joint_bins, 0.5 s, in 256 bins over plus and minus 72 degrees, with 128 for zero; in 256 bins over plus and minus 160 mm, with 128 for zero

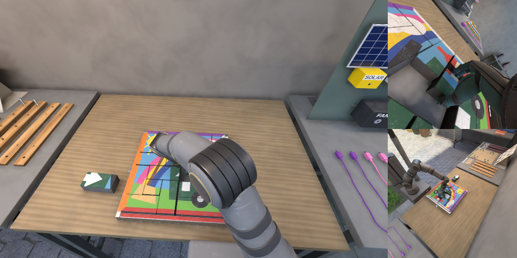R joints -48 36 -8 97 -24 77 143, 395 173 39, 0 -4 -100, -2 -100 4, 59, tips 12 3 104, 18 74 106, 3 75 106. Torso joints 495. Base. Camera 20 165 669, 70 5 -71, 7 -100 0

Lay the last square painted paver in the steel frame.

125 130 125 127 122 137 129 210 128 127 128 128 132 128 128 130 128 128 128 128 128
